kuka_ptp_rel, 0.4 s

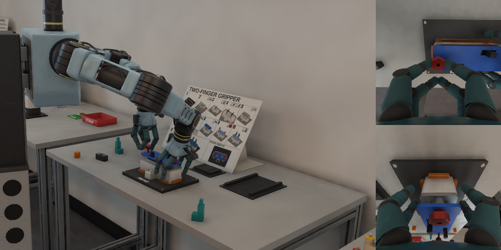R joints 70 58 -98 104 -88 59 23, 408 -190 868, -10 32 -94, -95 -31 0, 86, tips 18 -51 131, 19 51 131, -19 51 131, -19 -51 131. L joints 77 5 -98 96 -104 83 21, 350 -70 927, -1 0 -100, 31 -95 0, 20, tips 19 18 130, 19 -18 131, -19 -6 127, -19 5 127. Torso joints 768. Base. Camera -195 -1597 1422, 41 88 -25, 91 -42 4

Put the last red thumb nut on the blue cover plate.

R: PTP_REL {A1 0.00, A2 -0.03, A3 0.00, A4 -0.05, A5 0.02, A6 0.01, A7 -0.01}
R: GRIP(85.9)
L: PTP_REL {A1 -0.71, A2 0.04, A3 -0.76, A4 -0.44, A5 -0.76, A6 -0.82, A7 -0.19}
L: GRIP(4.2)
